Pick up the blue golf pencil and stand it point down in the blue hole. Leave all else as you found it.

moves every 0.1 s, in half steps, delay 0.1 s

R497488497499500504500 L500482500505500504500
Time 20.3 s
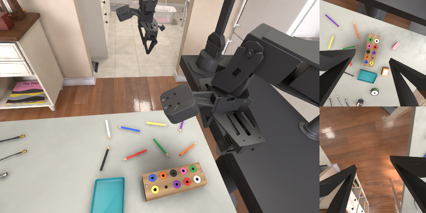C547 R501581404501600500517500401066 L541574296501600499517499401066

R495492485498500506500
R491500461498502509500
R488512429498504514500 L500480500
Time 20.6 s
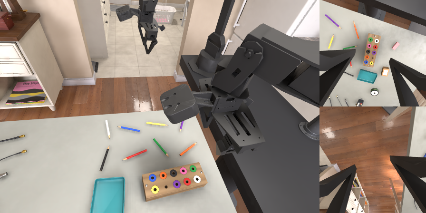C547 R501581404501600500517500401066 L541574296501600499517499401066

R487524399498506517500
R488530379499506520500
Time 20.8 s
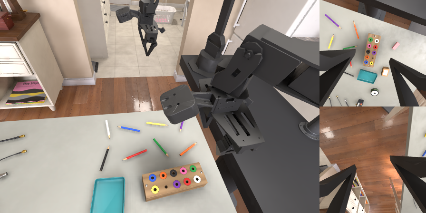C547 R501582401499600500515500401066 L541574296501600499517499401066

R489534375497508521462
R489538375499508523500
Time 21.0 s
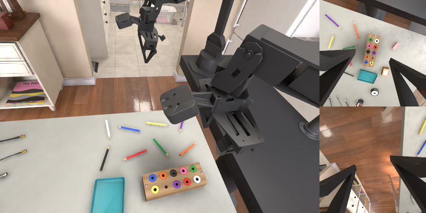C547 R500586392495600500512501401066 L541574296501600499517499401066

R488540376498510524500
R487542375498512527500
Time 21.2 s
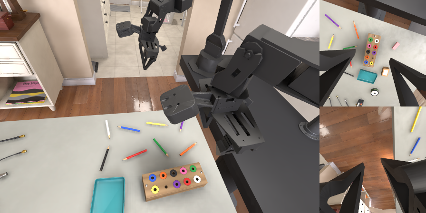C547 R500589382490600501509502400028 L541574296501600499517499401066

R487542375496514529500
R484542375497514531500
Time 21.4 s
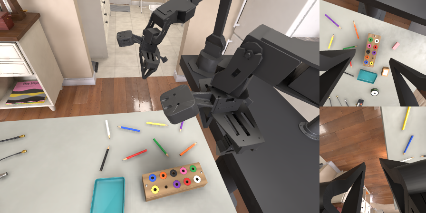C547 R500594373485599502505502400028 L541574296501600499517499401066

R482544377497514534500
R479548381497516537500
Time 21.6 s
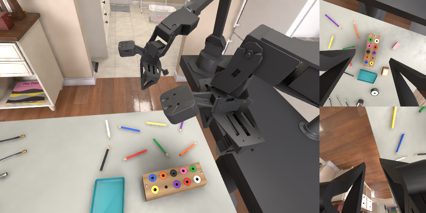C547 R499598363478597502500502400028 L541574296501600499517499401066

R480552385499518538500
R480552398499518538500
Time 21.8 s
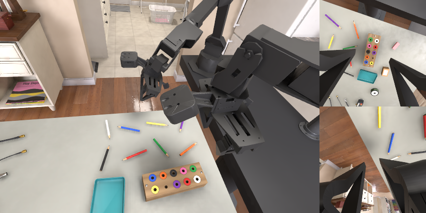C547 R498603354469595504494502400028 L541574296501600499517499401066

R478548412498516536500
R477544435498510527500
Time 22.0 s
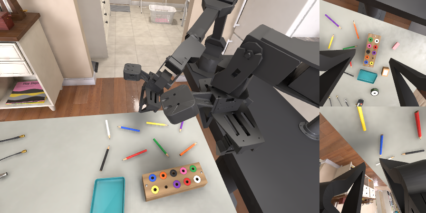C547 R497609346461592506487502401028 L541574296501600499517499401066

R476538458497506519500
R478524476
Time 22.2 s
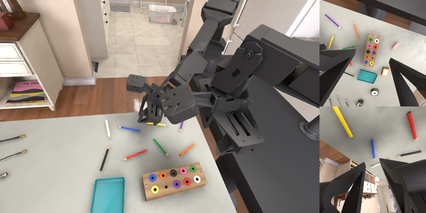C547 R497614340454588509483501401028 L541574296501600499517499401066

R483506486
hold
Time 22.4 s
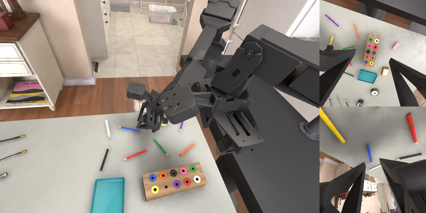C547 R495618339452587510482501402028 L541574296501600499517499401066

hold
R491488492496500502500
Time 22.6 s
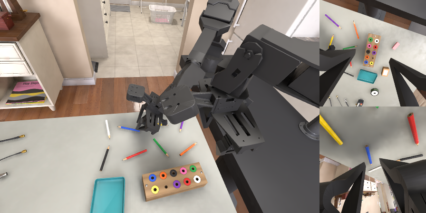C547 R495619339451587510482501402028 L541574296501600499517499401066

R484502500494508498500
R478518504491516492500
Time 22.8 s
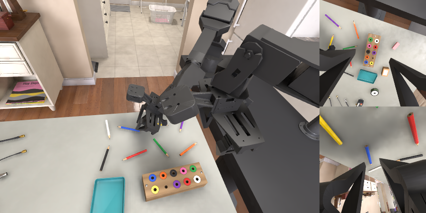C547 R495620338451587510482501402028 L541574296501600499517499401066

R472528508489520491500
R471530506491520492500
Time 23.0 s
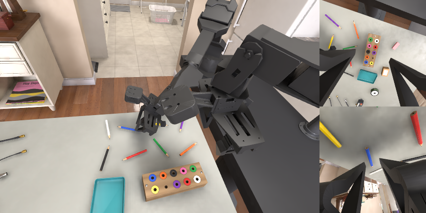C547 R494622339454588510478500403028 L541574296501600499517499401066

R480528504
R492524503497506497472
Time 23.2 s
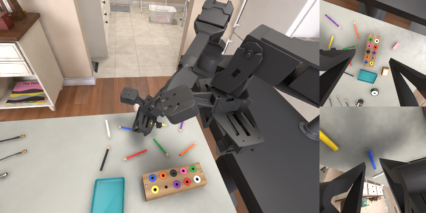C547 R492626341457590512472499404028 L541574296501600499517499401066

R497512500
hold
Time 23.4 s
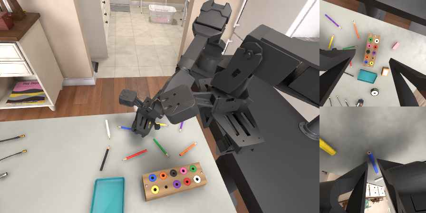C547 R492628341458590512471499404007 L541574296501600499517499401066

hold
hold
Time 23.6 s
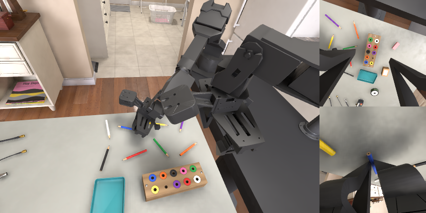C547 R492628341458590512471499404006 L541574296501600499517499401066

hold
R498458487490504499500
R497418476483508496500
R499388467474514488500
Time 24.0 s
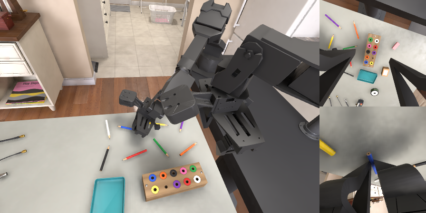C547 R492629341458590512471499404006 L541574296501600499517499401066

R501362459465518483500
R501360456460522479500
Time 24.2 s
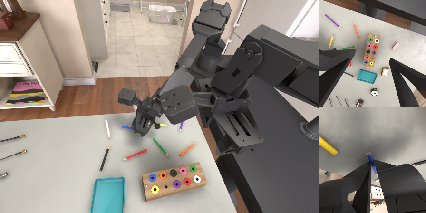C547 R493626340463592511468498405006 L541574296501600499517499401066

R504374459460524476500
R508402457465524473500
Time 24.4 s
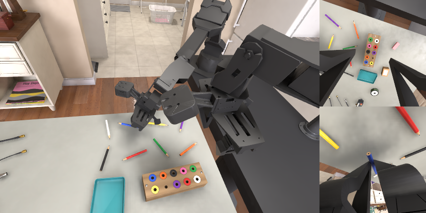C547 R493618337470595504462492408006 L541574296501600499517499401066

R512424455467524471500
R515434452468522470500
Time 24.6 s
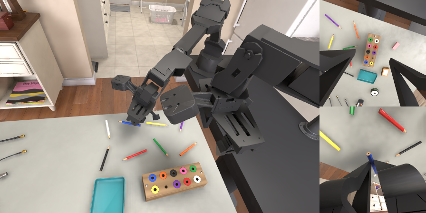C547 R494613334478598498455489412006 L541574296501600499517499401066

R518444452468522470500
R516446451468524470500
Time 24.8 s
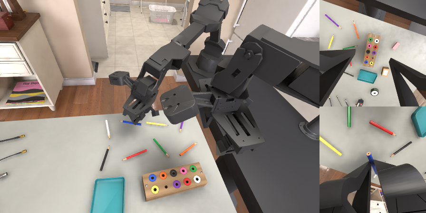C547 R496608331486599491448485416006 L541574296501600499517499401066

R515442449467524471500
R515442449467524471500
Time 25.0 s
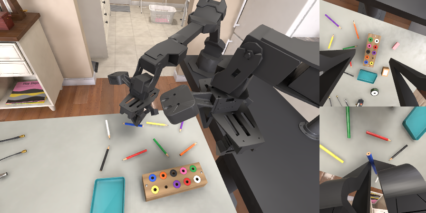C547 R497605327495599485441484421006 L541574296501600499517499401066

R515446449467522471500
R512448447464524471500
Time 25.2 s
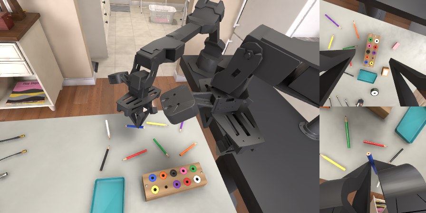C547 R499602323501597477434483427006 L541574296501600499517499401066

R511450444464524471500
R510452443464524471500
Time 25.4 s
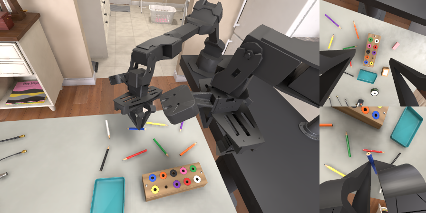C547 R500599320508595468428484433006 L541574296501600499517499401066

R511454444465524473500
R515462446467524471500
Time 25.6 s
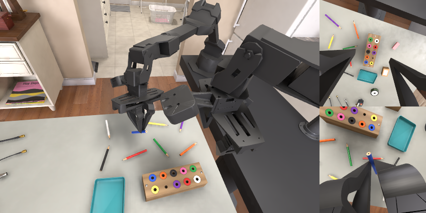C547 R502597316514591460422485439006 L541574296501600499517499401066

R516464448467524471500
R516454448464524471500
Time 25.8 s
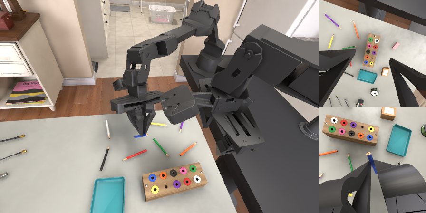C547 R503595312518586452417487446006 L541574296501600499517499401066

R516440448463524473500
R515434449461524474500
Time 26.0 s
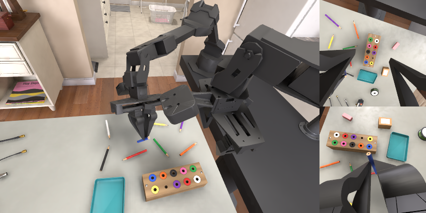C547 R504594308522580443412490453006 L541574296501600499517499401066

R513430451461524474500
R512430452461524474500
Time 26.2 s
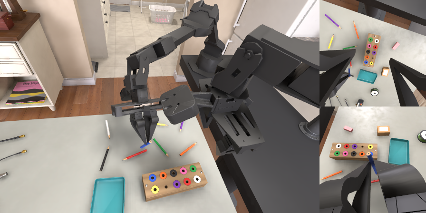C547 R506593304524573436409494459006 L541574296501600499517499401066

R512430452460524476500
R512434452460524476500
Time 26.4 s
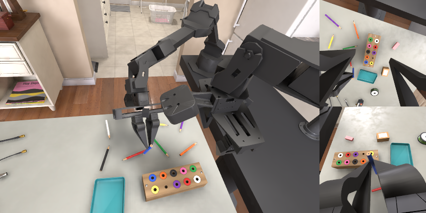C547 R507592300525565428406499466006 L541574296501600499517499401066

R512442455461524474500
R513456461466522476500
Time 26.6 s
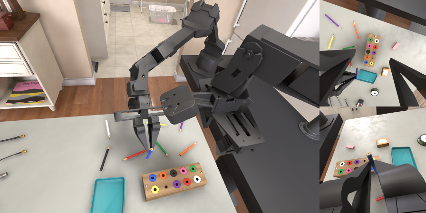C547 R507592297525557422404504472006 L541574296501600499517499401066

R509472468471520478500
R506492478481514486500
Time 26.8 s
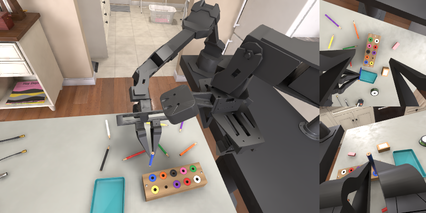C547 R509592294524548416403510478006 L541574296501600499517499401066

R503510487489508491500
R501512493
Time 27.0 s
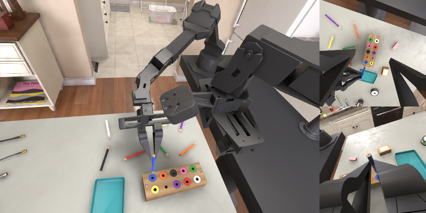C547 R509592292523542412403514482006 L541574296501600499517499401066

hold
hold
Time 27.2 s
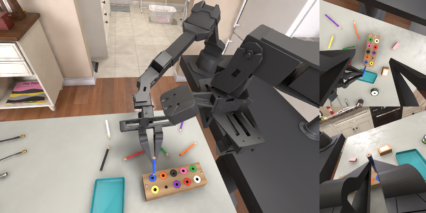C547 R509594291523541412403516482006 L541574296501600499517499401066

hold
R498480493502500507500
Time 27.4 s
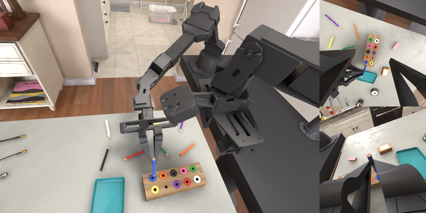C547 R509595291523541412403516483006 L541574296501600499517499401066

R496474489507500514500
R498476487511500518500
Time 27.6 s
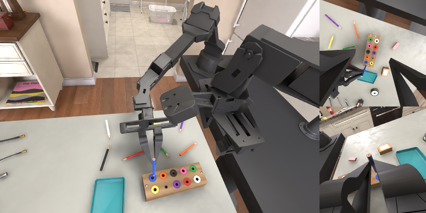C547 R509595291523541412403516483006 L541574296501600499517499401066

R500482487513500519500
R501484490508500515500
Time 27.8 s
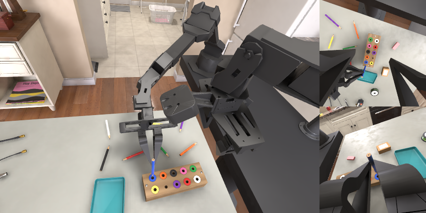C547 R509595291521546414402514483006 L541574296501600499517499401066

hold
hold
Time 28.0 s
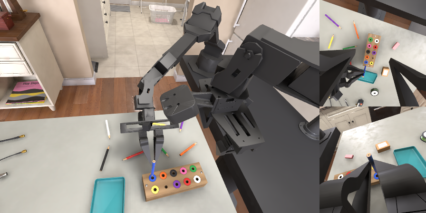C547 R510596291520550416402511484006 L541574296501600499517499401066

hold
R498482496500498503500
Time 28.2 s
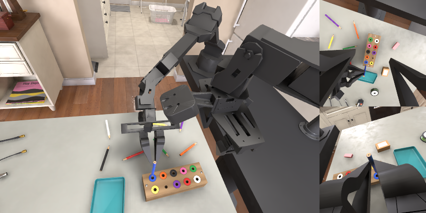C547 R510597290519551416402510483006 L541574296501600499517499401066

R501492498503496500500
R503504500
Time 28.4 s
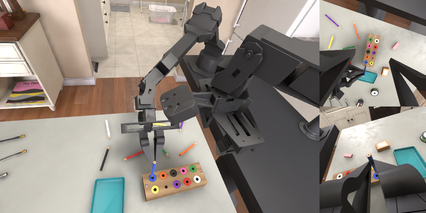C547 R510597290519552417402510483006 L541574296501600499517499401066

R503512500501498498500
R498512499
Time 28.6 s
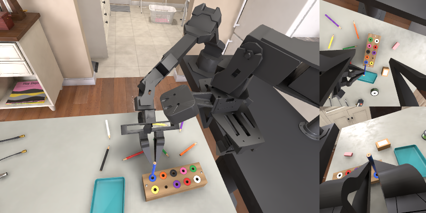C547 R510598291521553418402511482006 L541574296501600499517499401066

R498512499
R498514499
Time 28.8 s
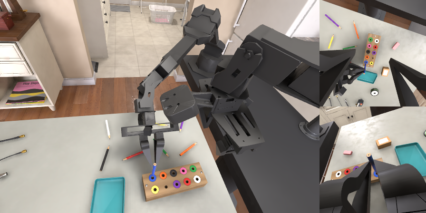C547 R510600291521554418402511482006 L541574296501600499517499401066

R496516499
R496518499
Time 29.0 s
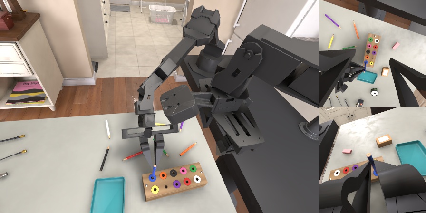C547 R511603291522554419402512482006 L541574296501600499517499401066

R496520499
R497520500
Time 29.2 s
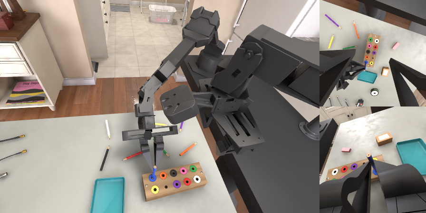C547 R511605291522554418402511482006 L541574296501600499517499401066

R498516499
hold
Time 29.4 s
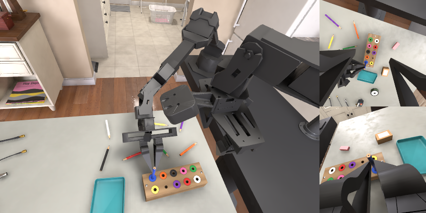C547 R510607291521554418402511482006 L541574296501600499517499401066

hold
hold
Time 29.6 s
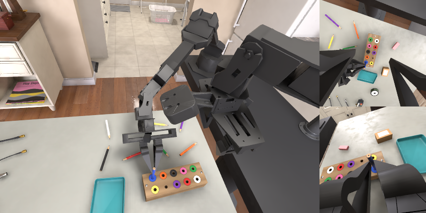C547 R510608291521553418402511482006 L541574296501600499517499401066

hold
R498498499499500502517
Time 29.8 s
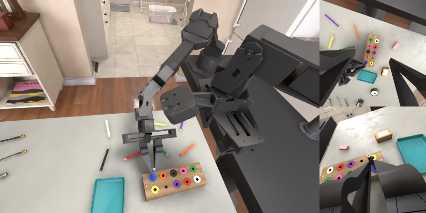C547 R510608291521553418402511482006 L541574296501600499517499401066

hold
hold
